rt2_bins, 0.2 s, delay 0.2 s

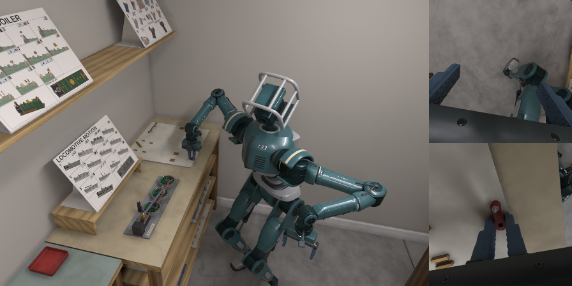R 235 -415 22, -1 0 -100, -63 78 0, 15. L 189 420 33, 0 0 -100, 42 -91 0, 110. Base. Camera 974 922 1107, -47 -70 -54, -84 55 2

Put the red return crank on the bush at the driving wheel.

0 130 129 150 128 128 138 241 128 128 128 128 128 128 0 128 128 128
